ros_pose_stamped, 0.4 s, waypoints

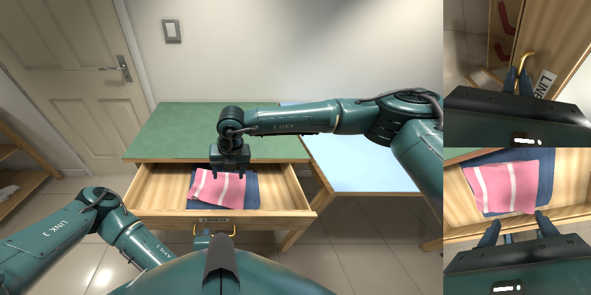R 432 -22 195, 8 1 -100, 1 -100 -1, 72. L 311 53 22, 78 1 -63, 63 1 78, 10. Base. Head 0 41. Camera 113 0 593, 75 0 -66, 0 -100 0
right_pose: {position: {x: 0.4325, y: -0.0221, z: 0.1951}, orientation: {x: -0.999, y: -0.004, z: -0.038, w: 0.003}}
right_gripper: {position: 0.0723}
left_pose: {position: {x: 0.3109, y: 0.0526, z: 0.0224}, orientation: {x: 0.634, y: 0.641, z: 0.308, w: 0.304}}
left_gripper: {position: 0.0097}
base: {forward: 0.0000, left: 0.0000, turn_left: 0.000}
head: {pan: -0.002, tilt: 0.721}

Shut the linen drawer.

right_pose: {position: {x: 0.4279, y: -0.1000, z: 0.2086}, orientation: {x: -0.999, y: -0.003, z: -0.036, w: 0.002}}
right_gripper: {position: 0.0823}
left_pose: {position: {x: 0.3077, y: 0.0498, z: 0.0196}, orientation: {x: 0.636, y: 0.643, z: 0.300, w: 0.303}}
left_gripper: {position: 0.0000}
base: {forward: 0.0001, left: 0.0000, turn_left: 0.000}
